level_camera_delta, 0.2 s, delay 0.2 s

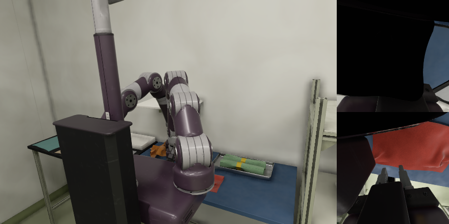R 8 597 993, 1 100 1, 99 0 -11, 33. L 4 597 1106, 0 100 0, -99 0 14, 31. Base. Camera 1480, -2 27 96, 100 6 0

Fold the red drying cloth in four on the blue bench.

R460516522500534500500 L506516509500531500500 B500500500
